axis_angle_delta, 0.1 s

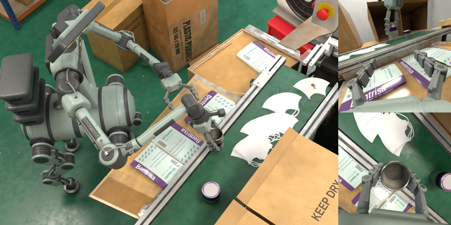R 632 -455 841, 36 -10 -93, -26 -97 1, 65. L 538 -218 774, 36 -93 0, -93 -36 0, 104. Camera 488 -1357 2360, -1 57 -82, 99 -11 -9

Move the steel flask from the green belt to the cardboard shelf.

right position: -2.0 4.9 -0.2; rotation: 0.08 0.14 0.99 4.9; gripper: 5.5
left position: 0.0 0.0 0.0
